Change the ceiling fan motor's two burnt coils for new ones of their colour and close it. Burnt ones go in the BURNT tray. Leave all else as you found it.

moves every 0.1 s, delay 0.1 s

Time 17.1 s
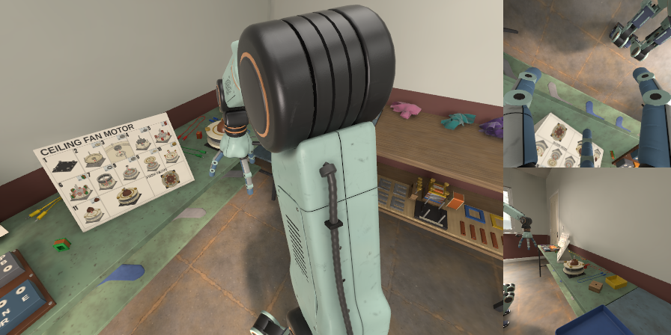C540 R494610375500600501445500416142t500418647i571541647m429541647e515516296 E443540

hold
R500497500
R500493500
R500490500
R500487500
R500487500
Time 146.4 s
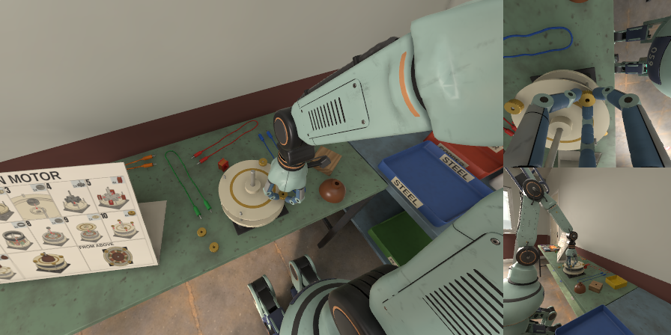C555 R525628318500600500483500401019t500482646i516509647m486509646e547505259 E475555

R500499500500488500500i484488489m516489490
hold
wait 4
R500498500
hold
hold
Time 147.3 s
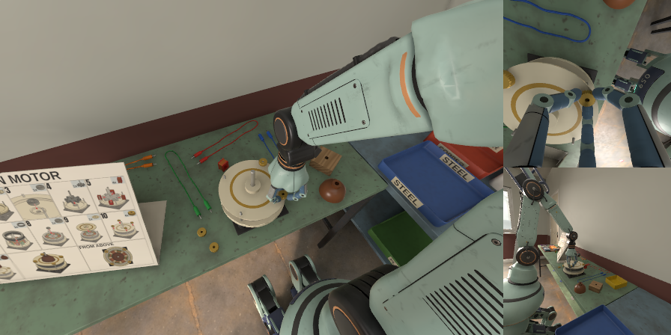C555 R525628318500600500513500401019t500482646i516509646m486509646e547505259 E475555

Rt500510495i488491493m512491493
R500497500500505500500t500503499i496497498m504497498
R500497500500525500500t500499500i501501500m499501500
R500498501500545500500t500497500i503502500m497502500
R500499500500555500500t500495500i504503500m495502500
R500500500500557500500t500495500i504503500m494502500
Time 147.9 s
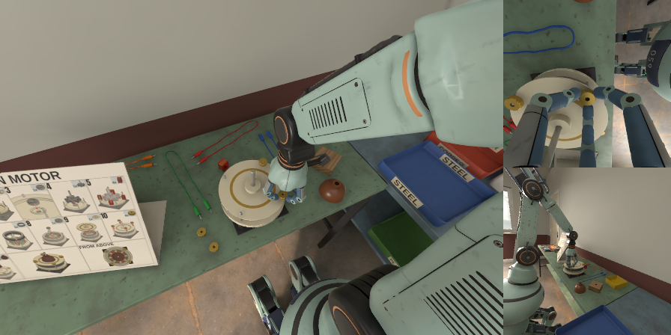C555 R525628318500600501466500406024t500480647i518510646m484511647e547505259 E475555

R500500500500556500500i502502500
R500500500499557500500m497501500
R500500500499557500500
R500500500500557500500
R500500500500557499500
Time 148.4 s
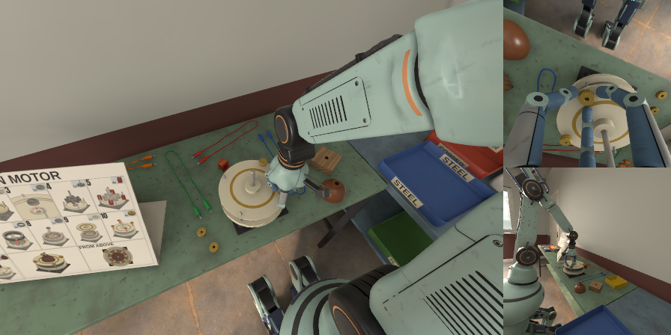C555 R525628318499600500401499486033t500475647i521512646m479513647e547505259 E475555

R500500500500556499500
R500500500500556500500
R500500500500557500500
R500500500500557500500
R500500500500557500500
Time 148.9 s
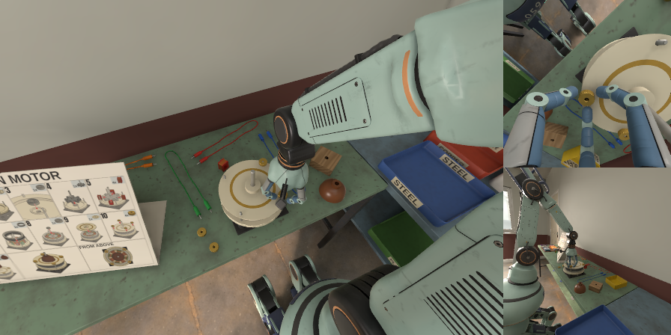C555 R525628318500600500440500580033t500475647i521512646m479513647e547505259 E475555

R500500500500557500500
R500500500500557500500
R500500500500557500500
R500500500500557500500
R500500500500558500500
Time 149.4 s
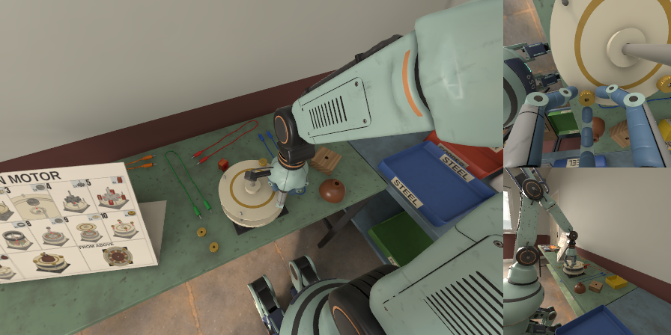C555 R525628318500600500542500591033t500475647i521512646m479513647e547505259 E475555

R500500500500557500500
R500500500500556500500
R500500500500557500500
R500500500500557500500
R500500499500557499500
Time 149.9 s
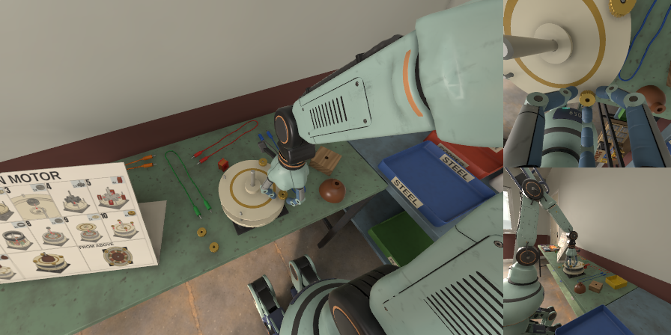C555 R525628318499600500600501506033t500475647i521512646m479513647e547505259 E475555

R500500499500558499500
R500500500500553500500
R500500500500533500500
hold
R500500500500502500500
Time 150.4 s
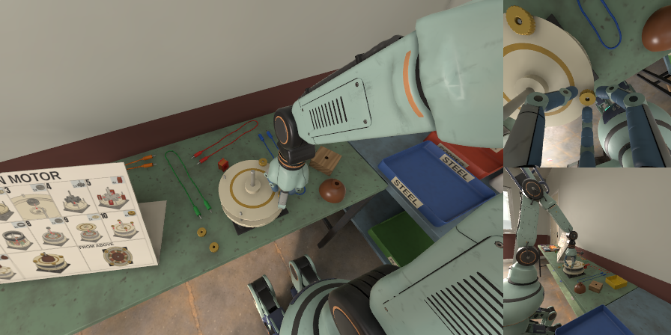C555 R525628318500600500571500430033t500475647i521512646m479513647e547505259 E475555

hold
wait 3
R500501500
hold
hold
hold
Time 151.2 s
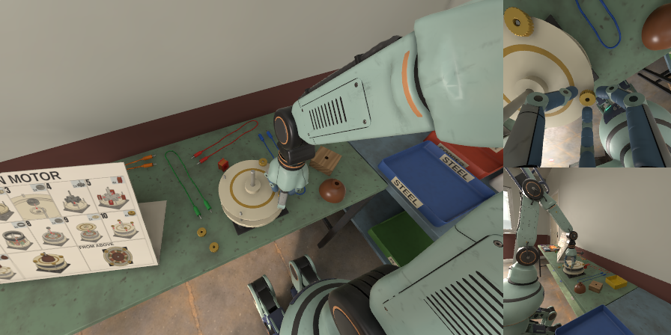C555 R525628318500600500571501429033t500475647i521512646m479513647e547505259 E475555

R500500500500499500500t500505500i496498500m505497500
hold
Rt500505500i496498500
R500500500500499500500t500505500i496498500m505497500
R500500500500496500500t500505500i499500500m505497500
R500500500500489500500t500503500m503498500
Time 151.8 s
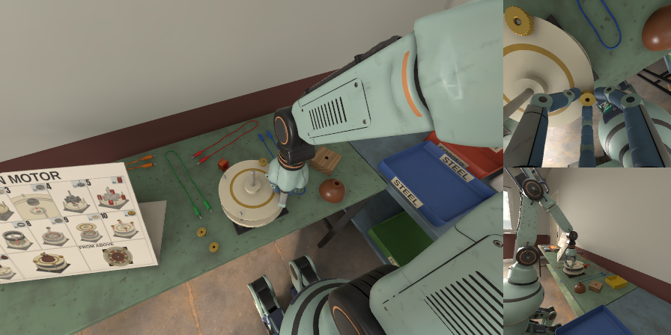C555 R525628318500600500572501430023t500481647i518510647m483510647e547505259 E475555

R500500500500471500500t500505497i493495496m507496496
R500500500500454500500t500509495i487491493m512493492
R500500500500446500500t500510494i486490492m515493491
R500500500500444500500t500511494i485490492m516492491
R500500500500443501500t500512494i484489491m517491490
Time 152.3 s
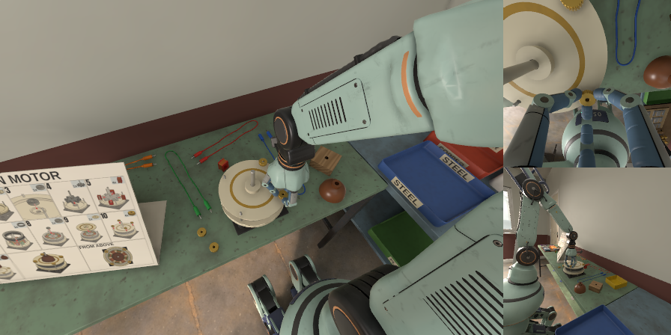C555 R525628318500600500599500485020t500483646i516510646m485509646e547505259 E475555

R500499500500443501500t500513494i484488491m518491490
R500499500500444500500
R500499500500444500500
R499499500500443500500
R499499500500444500500
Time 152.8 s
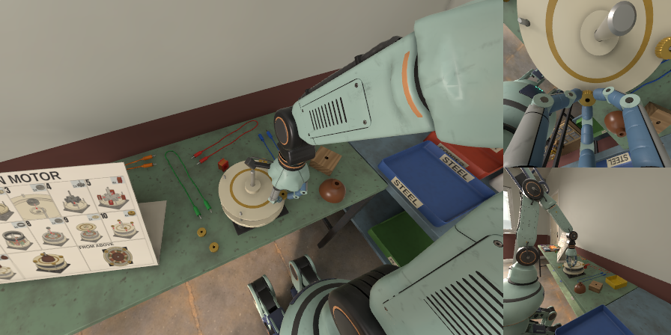C555 R525628318500600500560500580019t500483646i516510646m485509646e547505259 E475555

R499499500500443500500
R499499500500444500500
R500499500500445500500
R500499500499443500500
R499499500499443500500
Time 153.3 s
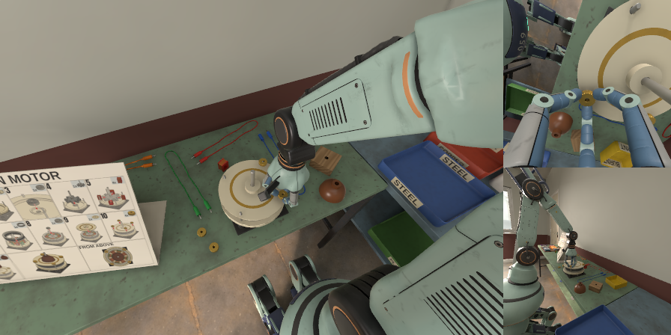C555 R525628318500600501460499592019t500483646i515510646m485509646e547505259 E475555

R499499500500444501500
R499499499500444501500
R500499499500443500500
R500499500500444500500
R500499499500444500500
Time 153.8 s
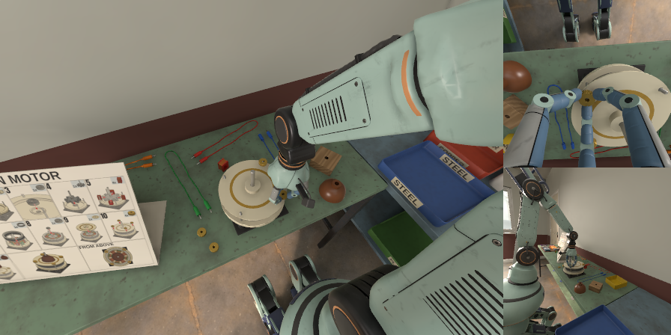C555 R525628318500600500400500509019t500483646i515510646m485508646e547505259 E475555

R500499499500444500500
R500499500500444501500
R500499500500443501500
R500499499501443500500
R500498499501444500500
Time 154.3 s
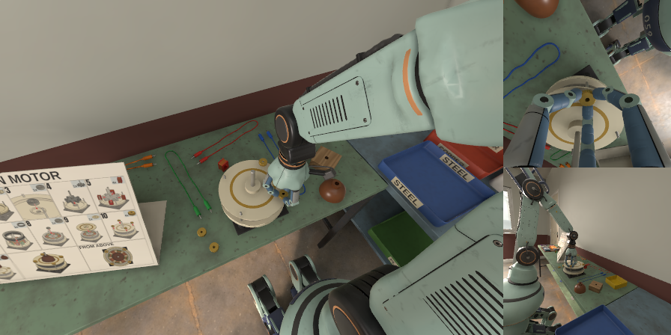C555 R525628318499600500444500417019t500483646i516509646m486509646e547505259 E475555

R500498500500448500500
R500499500500467500500i484489490m515490490
R500500500500489500500
R500500500500498500500
hold
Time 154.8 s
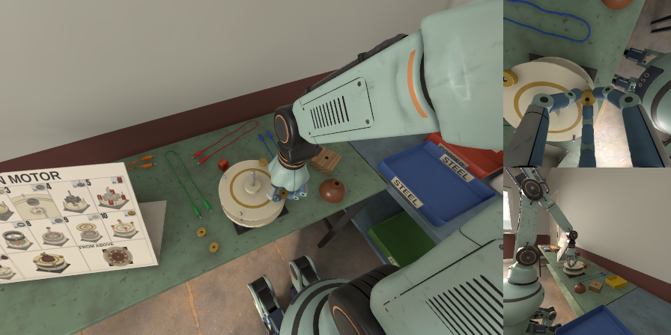C555 R525627318500600500512500401019t500482646i517508646m487509646e547505258 E475555

Ri483490490m514490492
hold
R500499500
R500497500
R500493501500501500500
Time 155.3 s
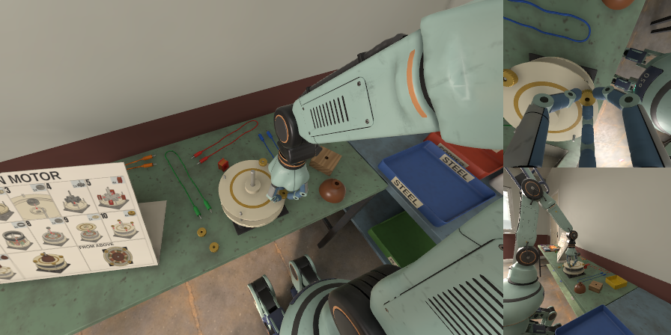C555 R525627318500600500512500401019t500482646i517508646m486509646e547505258 E475555

R499488503500504500500
R498483507500510500500t500514493m514489491
R495477515500520500500
R492473523500530500500
R490474532499541500500
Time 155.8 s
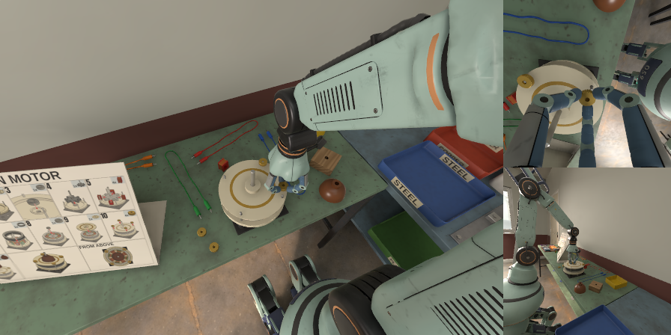C555 R524620320500600501501501400019t500482646i517509646m486509646e548505255 E475555

R488478539499549500500
R485484544500553500500
R485490545500553499500
R485495546500553499500
R484500547501554500500
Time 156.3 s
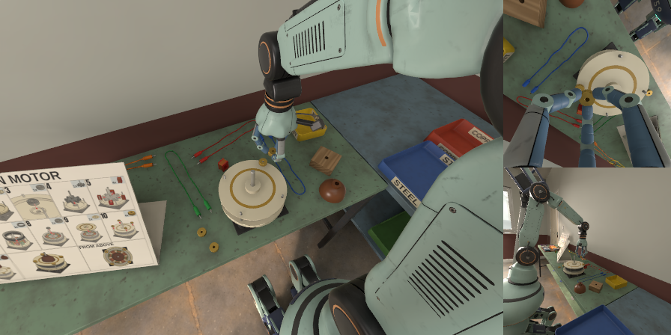C555 R518608343500600500419500441019t500482646i516509646m486509646e543507269 E475555

R486507544501553500500m513489492
R488513537501552500500
R491524529501554500500
R493534520500554500500
R496542513500553500500
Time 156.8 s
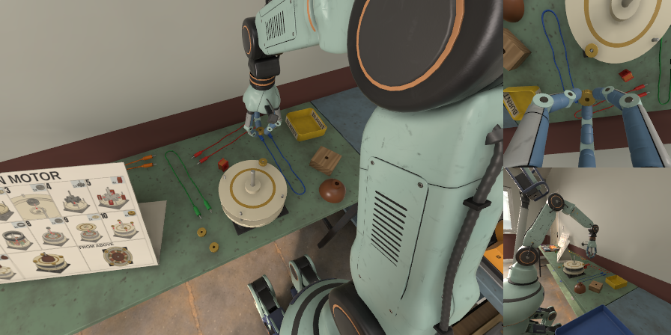C555 R511614365500600500407500538019t500482646i516509646m486508646e536515289 E475555

R497547509501552500500
R498548506501549500500
R498544505501542500500
R499539504501532500500
R499532502500520500500
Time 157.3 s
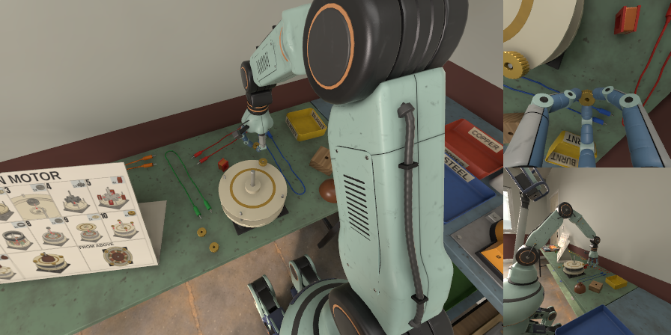C555 R509639370500600500475500597019t500482646i516509646m486508646e532525303 E475555

R500523500500510500500
R500515500t501513494i487491493m511491494
R500509500501501500500t501511495i488492494m509492495
R500504500i489493494
R500501500i489492494
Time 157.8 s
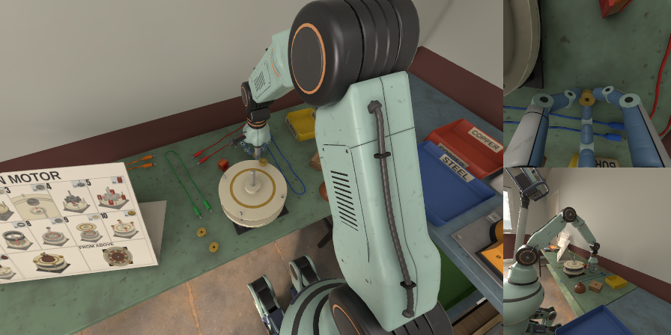C555 R509651371500600500495500600019t500482646i516509646m485508646e530530309 E475555

hold
hold
Rt500505498i495496498m505496498
Rt500501500i499500500m501500500
Rt500498500i502501500m498501500
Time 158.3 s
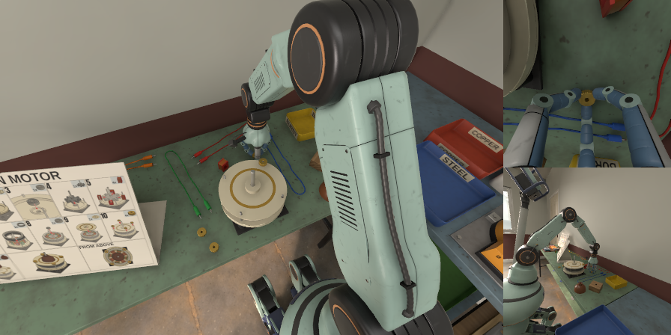C555 R509651371500600500495500600020t500482646i516509646m485508647e530530309 E475555

Rt500496500i503502500m497502500
Rt500493499i506503499m493504499
Rt500494500i506503500
Ri503502500m496503500
hold
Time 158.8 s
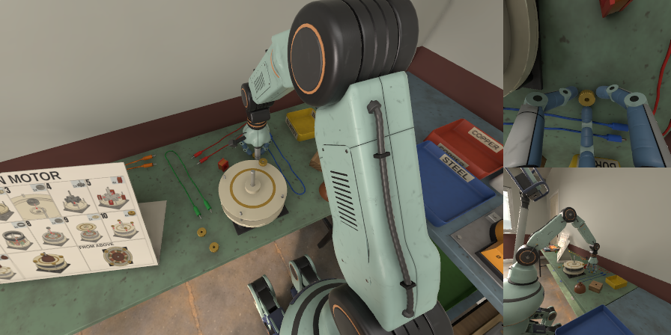C555 R509651371500600500495500600035t500475646i522513646m478512646e530530309 E475555

R500499500
R500498500
R500494500500501500500
R500488500500504500500
R500480500500511500500
R500474500500521500500
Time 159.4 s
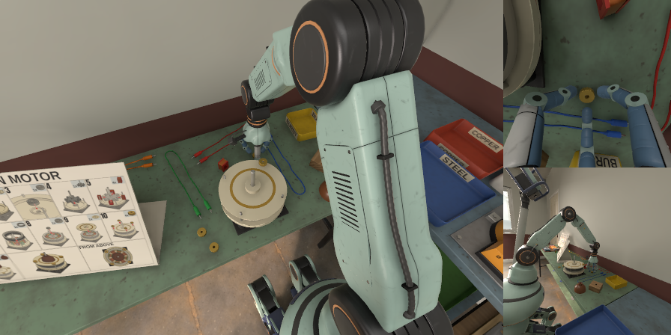C555 R509648371500600501498499600036t500474647i522513646m477513647e530529307 E475555

R500470501500532500500
R500467500499542500500
R500467500499547500500
R500467500500551500500
R501470496500552500500
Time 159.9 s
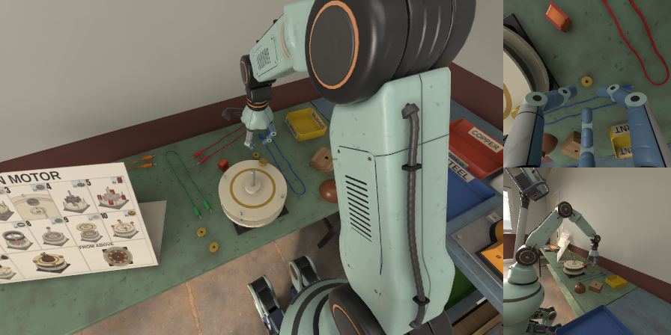C555 R509633371500600500550500587036t500474647i522513646m477513647e533523300 E475555

R502476490500552500500
R503483483500552500500
R504490476499553499500
R505495471499553499500
R505498468500551500500
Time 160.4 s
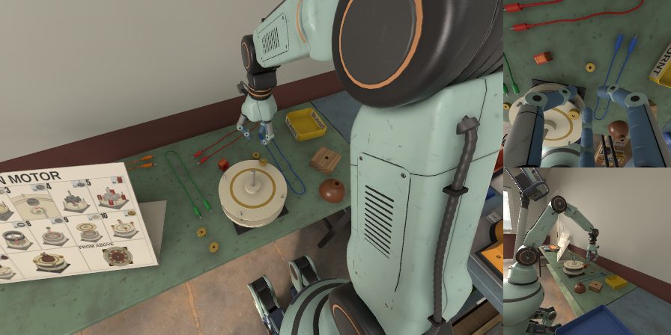C555 R510620364499600500600501497036t500474647i522513646m477513647e536516291 E475555

R505499469500547500500
R505500473499541500500
R503500481499532500500
R502500487499521500500
R501500493500512499500
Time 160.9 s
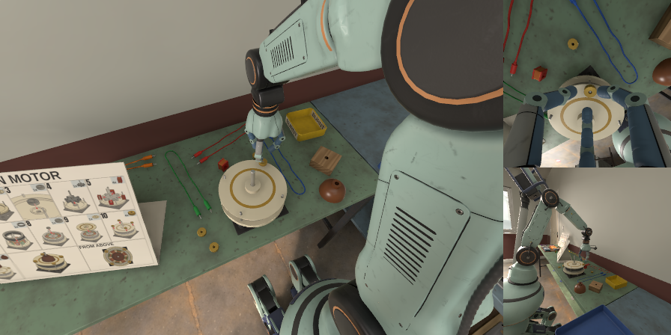C555 R512619349499600501566501425036t500474647i522513646m477513647e539511279 E475555

R500500497
hold
hold
hold
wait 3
R501504500
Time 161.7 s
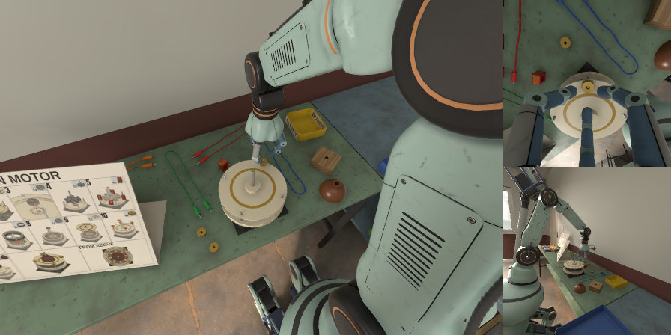C555 R513619347500600500558500418036t500474647i522513646m477513647e540510278 E475555

R501508500
R501512500
R501516500
R501516500
R500513500
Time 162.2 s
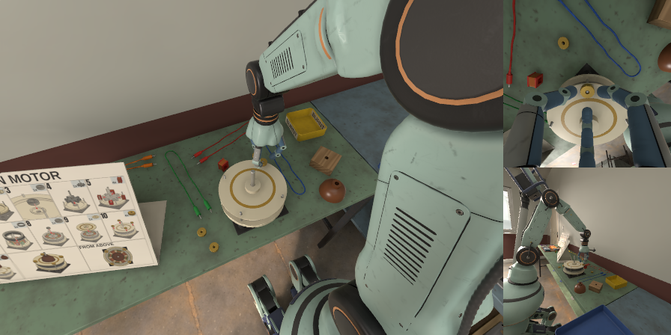C555 R513624347500600500558500418036t500474647i522513646m477513647e539511280 E475555

R500509500
R500505500
R500502500
hold
hold
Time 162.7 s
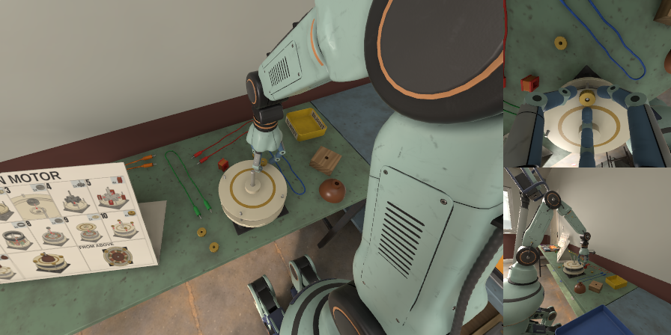C555 R513629347500600500558500418036t500474647i522513646m477513647e538512283 E475555

Rt500505500i496498500m504497500
hold
Rt500505500i496498500m504497500
R500500500500499501500t500505500i496498500m505498500
Rt500505500i496498500m505498500
R501500500500497500500t500505500i496497500m505498500
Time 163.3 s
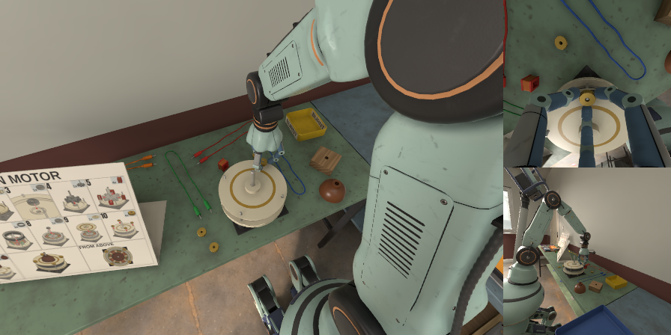C555 R513629347499600501558501419026t500480647i518511646m482510647e538512283 E475555

R500500500500488500500t500501500i500499500m501499500
R500500500500476500500t500508496i492495495m510494494
R500501500500461500500t500515492i483489489m519490488
R500500500500450500500t500520489i477486485m525487484
R500499500500444500500m524488485
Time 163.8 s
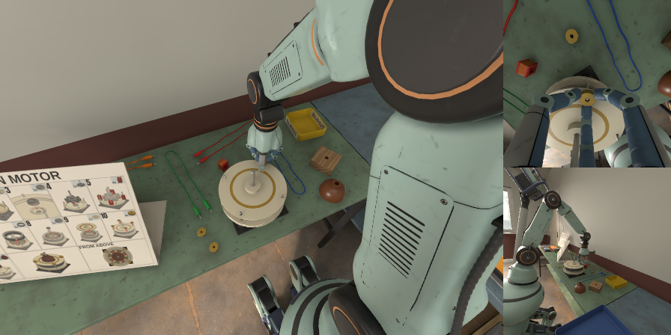C555 R513629347499600500583501444020t500483646i515510646m484508646e538512283 E475555

R500499500500443500500t500518490
R500499501500443500500i479485486
R500499501500444501500
R500499501500444501500
R500499501500443500500
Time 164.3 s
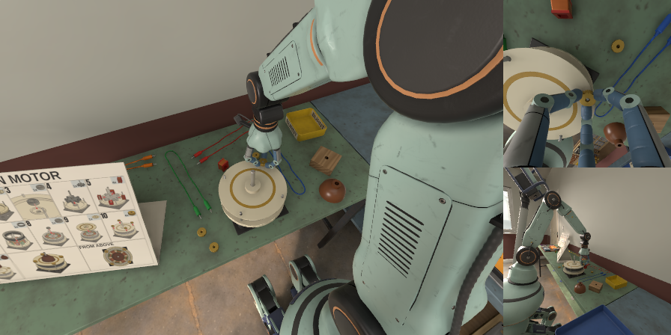C555 R513629347500600500589500546019t500484646i515510646m485508646e538512283 E475555

R500499500501444500500
R499499500500444501500
R499500500500443501500m524489485
R499500500500443500500
R499499500500444500500
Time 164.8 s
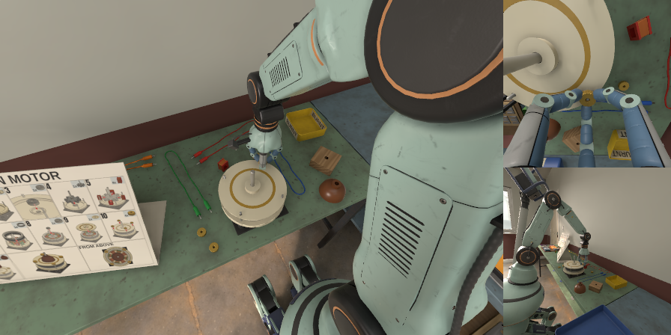C555 R513629347499600500502500600019t500484646i515510646m485508646e538512283 E475555

R499500500500442500500
R499500500500443501500
R499499499500444500500i480484486m525490485
R499500499500444500500
R499500499500444500500
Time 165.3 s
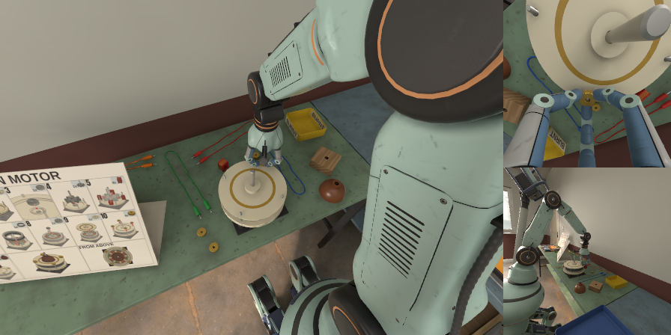C555 R513629347500600501413499549019t500483646i515510646m485508646e538512283 E475555

R499500499500444500500
R499500499500443500500
R500500499499443500500
R500500498499442500500
R500500498500443500500
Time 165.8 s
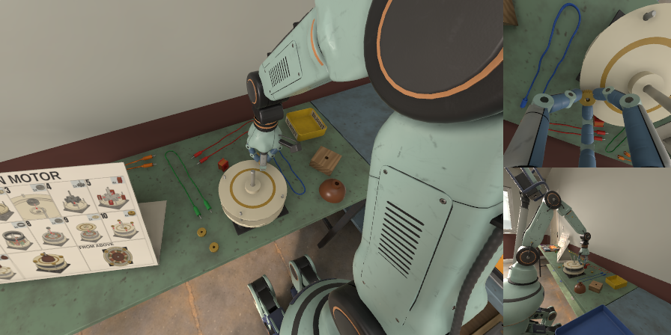C555 R513629347500600500415500448018t500483646i516509646m486509646e538512283 E475555

R501500499500444500500
R501500499500444500500
R501500499500447501500
R501500499500467501500i478486486m523488486
R501500500500488500500
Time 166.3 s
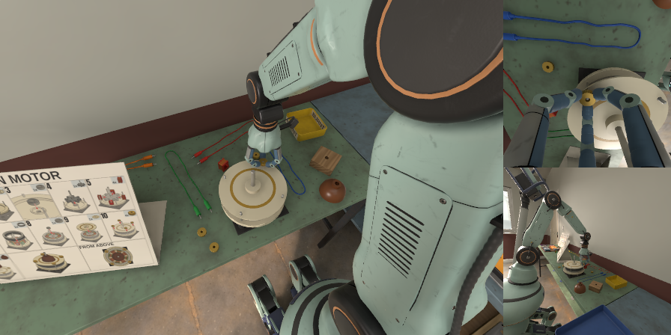C555 R513629347499600500504500400018t500483646i516509646m486509646e538512283 E475555

hold
hold
Rt500514493i484489490m518491490
R501500500500505500500t500505498i494496497m507497497
R501500500500525500500t500499500i501500500m499501500
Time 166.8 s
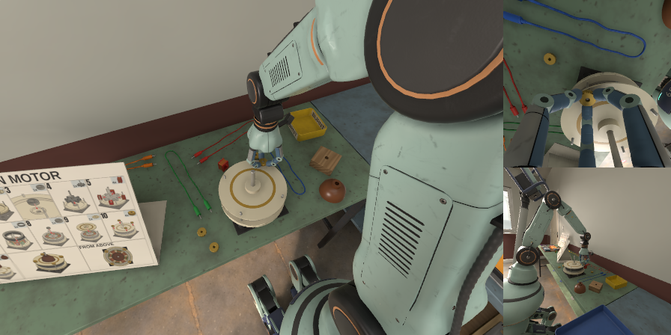C555 R513629347499600500514500401019t500483646i516510646m485509646e538512283 E475555

R501501499500546500500t500497500i502502500m497502500
R501501499499556499500t500495500i503503500m496502500
R500500500499558499500
R500500500500557500500i501501500
R500500500500556500500t500498500i501500500m498501500
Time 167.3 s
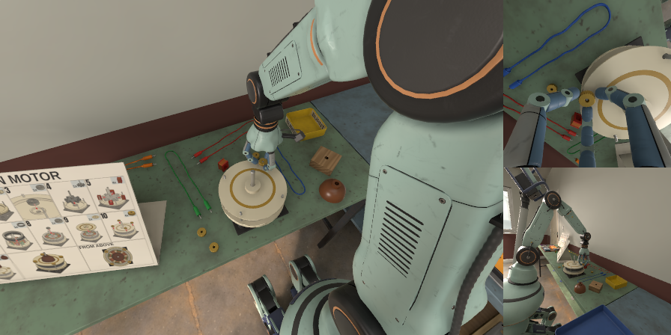C555 R513629347500600500439500421028t500478646i519512646m482511646e538512283 E475555

R500500500500557500500i501500500m498501500
R500500500500557499500
R500500500500556500500t500499500i502500500
R500500500500556500500
R500500500499557500500
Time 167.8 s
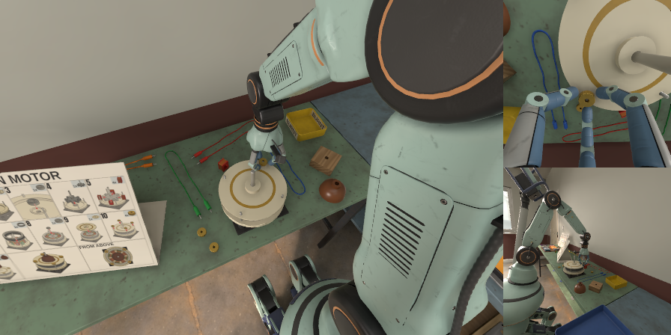C555 R513629347499600501404499526032t500476646i520512646m479512646e538512283 E475555

R500500500499557500500
R500500500500557500500
R500500500500557500500
R500500500500557500500
R500500500500556499500
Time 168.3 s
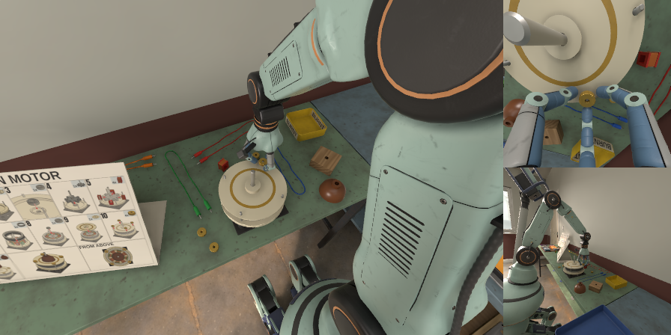C555 R513629347499600500478500598033t500476646i521512646m479512646e538512283 E475555

R500500500500556499500
R500500500500557500500
R500500500500557500500
R500500500500557500500
R500500500500557500500
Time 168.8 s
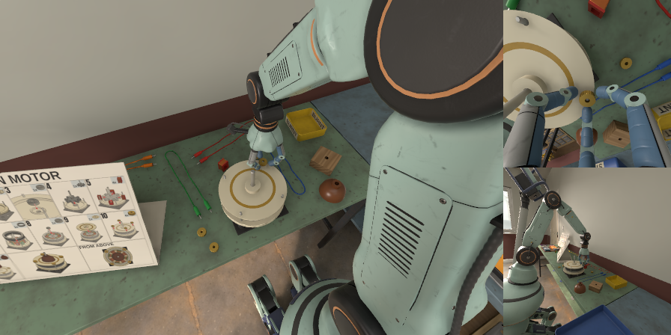C555 R513629347500600500576500565033t500476646i521512646m479512646e538512283 E475555

R500500500500556500500
R500500500500557500500
R500500500500557500500
R500500500500557500500
R500500500500553499500
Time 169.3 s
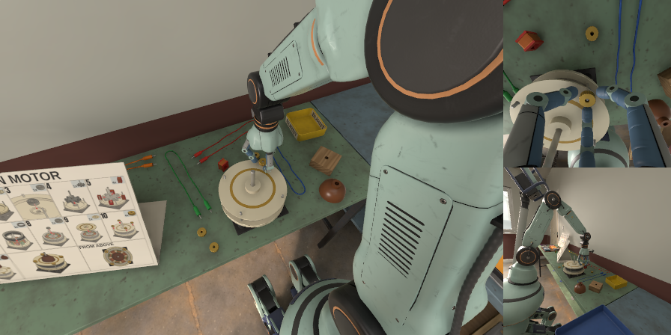C555 R513629347499600500593501464033t500476646i521512646m479512646e538512283 E475555

R500500500500533499500
R500500500500511500500
hold
hold
Rt500504500i497498500m504498500
hold
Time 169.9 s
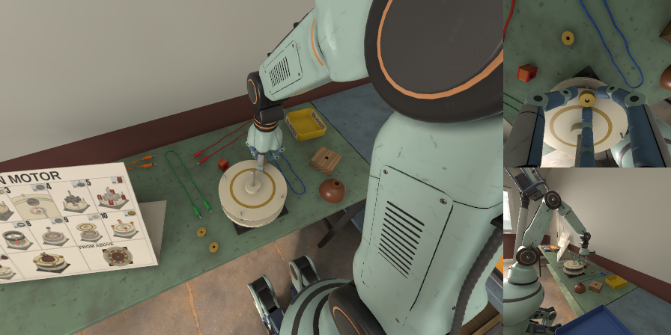C555 R513629347500600500572501431033t500476646i521512646m479512646e538512283 E475555

Rt500504500m504498500
R500500500500499500500t500504500i497498500m504497500
R500500500500495500500t500504500i497498500m504497500
R500500500500489500500t500504501i497498501m500499500
R500500500500471500500t500501500i500501500m502499499
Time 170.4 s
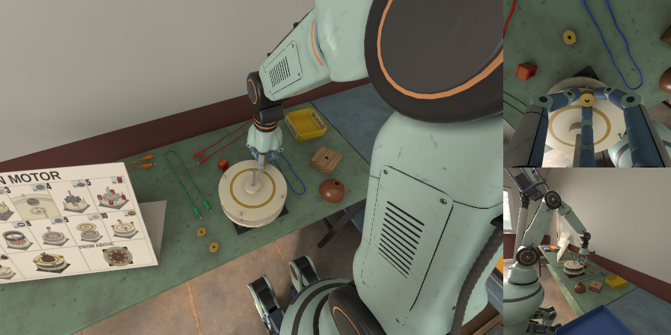C555 R513629347500600500576501435023t500481647i517510646m483509647e538512283 E475555

R500500500500454500500t500505497i494496497m509496496
R500500499500446500500t500510495i488492493m515493493
R500500499500443500500t500515492i484490490m519490489
R500500500500444501500t500514493i484491491m517491490
R500499500500444501500
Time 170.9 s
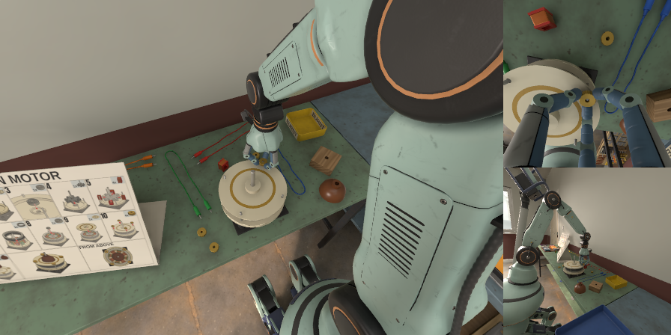C555 R513629347500600500598500519019t500483646i516508645m485509646e538512283 E475555

R500499500500444500500
R500499500500443500500
R500499500500443500500
R500499500500443500500
R500499500500444501500
